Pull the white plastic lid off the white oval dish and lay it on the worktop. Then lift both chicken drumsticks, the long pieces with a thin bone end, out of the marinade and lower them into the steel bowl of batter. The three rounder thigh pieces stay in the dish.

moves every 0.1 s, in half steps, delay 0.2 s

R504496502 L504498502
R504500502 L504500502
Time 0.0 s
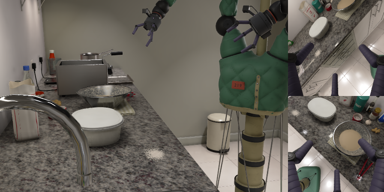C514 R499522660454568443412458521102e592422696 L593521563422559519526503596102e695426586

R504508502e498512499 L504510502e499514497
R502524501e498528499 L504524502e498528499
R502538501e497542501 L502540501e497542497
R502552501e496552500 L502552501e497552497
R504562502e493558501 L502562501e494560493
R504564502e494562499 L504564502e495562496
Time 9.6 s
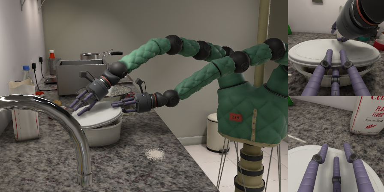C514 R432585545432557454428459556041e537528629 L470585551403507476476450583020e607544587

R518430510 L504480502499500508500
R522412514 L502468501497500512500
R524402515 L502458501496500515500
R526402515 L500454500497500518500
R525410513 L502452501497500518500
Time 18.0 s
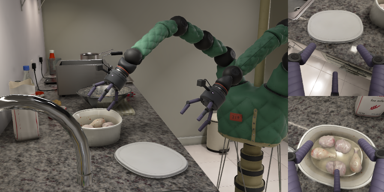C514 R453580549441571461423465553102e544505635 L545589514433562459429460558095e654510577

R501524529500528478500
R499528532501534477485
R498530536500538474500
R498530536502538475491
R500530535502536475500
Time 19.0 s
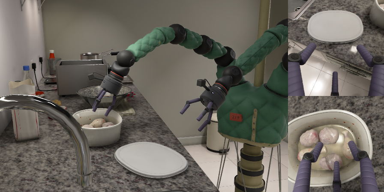C514 R452591560452586483442484580064e541515631 L545589514433562459429460558094e654510577

R490554518
R490556518
R491550516
R493542512
R497526507
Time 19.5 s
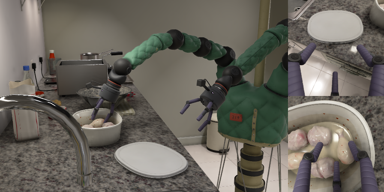C514 R449601563454588485444485582064e539521630 L545589514433562459429460558095e654510577

hold
R501502503
R503498503500500500476
hold
hold
hold
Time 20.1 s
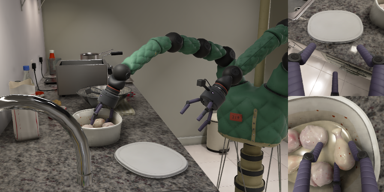C514 R448606564454587485444485581064e537525630 L545589514433562459429460558095e654510577

hold
R504496500
hold
R504496500500500500495
hold
hold
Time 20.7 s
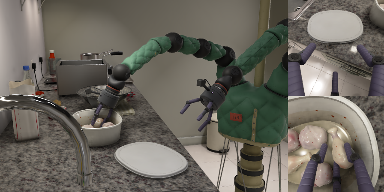C514 R448606564454588485444485581044e537525630 L545589514433562459429460558095e654510577

hold
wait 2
R505486498
R509474495
R513454490
R518436488
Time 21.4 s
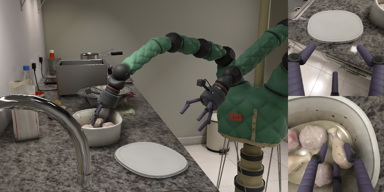C514 R448606564454588485444485581042e537525630 L545589514433562459429460558095e654510577

R521420487497502501500
R520414489497506501500
R518414493496508500500
R514418497496512500500
R511428500496512500500
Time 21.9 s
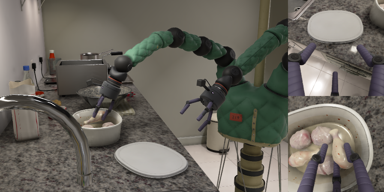C514 R451595562454587485445485582042e540518630 L545589514433562459429460558095e654510577

R510444502496510500500
R507464503
hold
R504490502
hold
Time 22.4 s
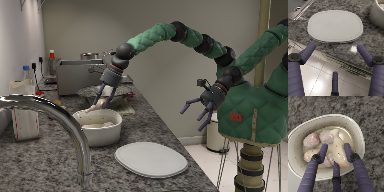C514 R452583561453587485451488586042e542511631 L545589514433562459429460558095e654510577

hold
hold
hold
hold
hold
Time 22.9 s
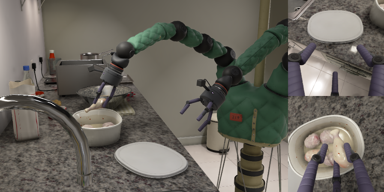C514 R452582561453587485451488586042e542511632 L545589514433562459429460558095e654510577

hold
hold
hold
R505488513501502503500
R506478527502502505500
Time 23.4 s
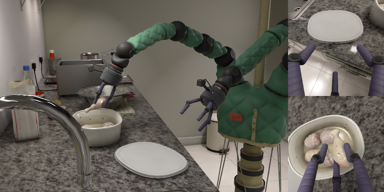C514 R452582561453587485451488586042e542511632 L545589514433562459429460558095e654510577

R507464549503502508500
R507452570504502510500
R507448595506504511500
R510448615507504514500
R510452630507506514500
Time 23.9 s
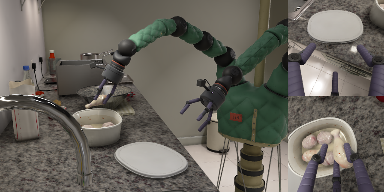C514 R453578567449585487452485587042e543504637 L545589514433562459429460558095e654510577

R513460638507504514500
R512474644508504512500
R514488645508504512500
R513496647506504511500
R513500647506504511500
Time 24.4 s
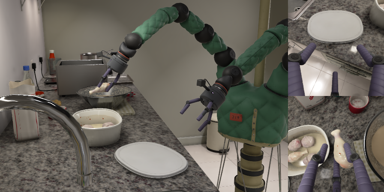C514 R454570592441580492457477587042e548488654 L545589514433562459429460558095e654510577

R513502647506504511500
R513502647506504511500
R512504644504504510500
R510506639504504510500
R506518622505504509500
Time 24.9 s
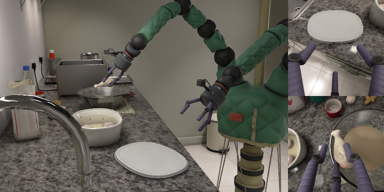C514 R455571621435576497461470587042e554479671 L545589514433562459429460558095e654510577

R502536603506504507500e497500533
R492562575504502506500
R482584551502502505500
R479592530
R480588517
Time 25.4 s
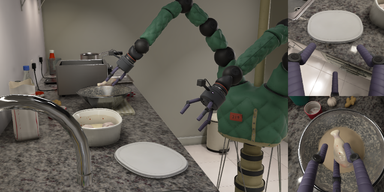C514 R456576645430572500465466587042e556477681 L545589514433562459429460558095e654510577

R483578510501500503500
R485568504
R488558503
R491546501499500502520
R496530500
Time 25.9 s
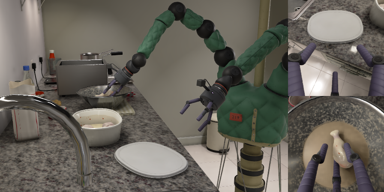C514 R451594649429571501466464587042e547488679 L545589514433562459429460558095e654510577

R499512502
hold
hold
hold
hold
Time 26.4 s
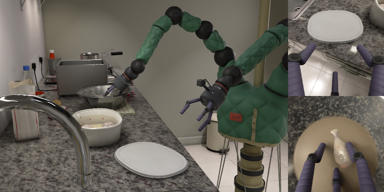C514 R449601649429570501466464587059e543492678 L545589514433562459429460558095e654510577

hold
hold
hold
hold
R507482499
